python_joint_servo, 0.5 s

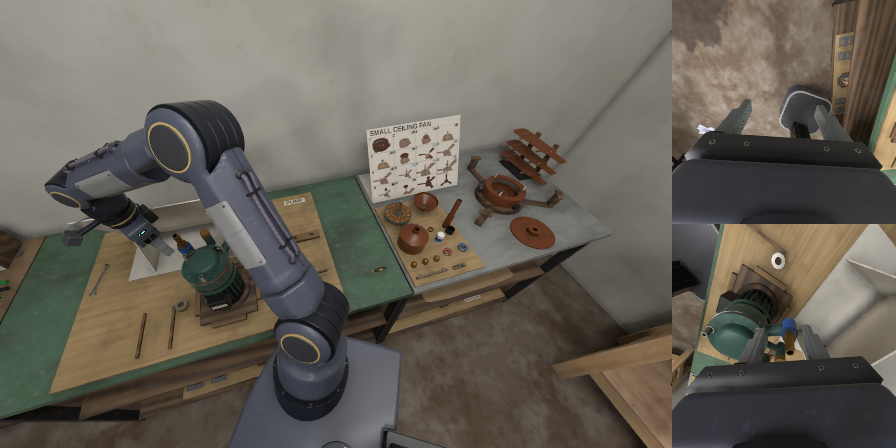R joints 5 31 1 81 -27 72 -61, 509 -311 259, -7 -8 -99, 92 -39 -3, 52. L joints -34 32 -77 86 16 73 -26, 436 400 324, 0 -1 -100, 26 -96 1, 92. Torso joints 565. Base. Head -76 52. Camera -10 -73 793, 14 -60 -78, -97 -24 0
right.servo_j([0.086, 0.547, 0.012, 1.422, -0.468, 1.248, -1.066])
right.gripper.move(0.052)
left.servo_j([-0.586, 0.556, -1.346, 1.506, 0.283, 1.280, -0.447])
left.gripper.move(0.092)
torso.move(0.565)
base.move(0.000, 0.000, 0.000)
head.move(-1.333, 0.901)

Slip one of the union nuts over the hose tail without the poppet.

right.servo_j([-0.041, 0.839, -0.081, 1.403, -0.542, 1.144, -0.677])
left.servo_j([-0.587, 0.555, -1.347, 1.507, 0.283, 1.280, -0.447])
